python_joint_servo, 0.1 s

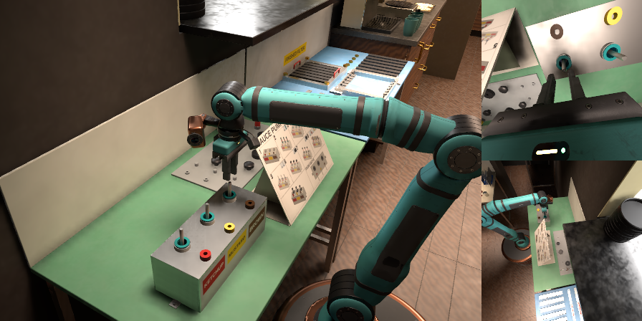R joints -12 -18 111 0 87 11, 460 86 1013, 0 0 -100, -1 100 0, 26. Base. Camera -27 892 1666, 41 -73 -54, -86 -51 3
arm.servo_j([-0.211, -0.317, 1.937, 0.002, 1.523, 0.197])
arm.gripper.move(0.026)
base.move(0.000, 0.000, 0.000)

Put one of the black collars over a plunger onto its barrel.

arm.servo_j([-0.119, -0.282, 1.887, 0.001, 1.540, 0.104])
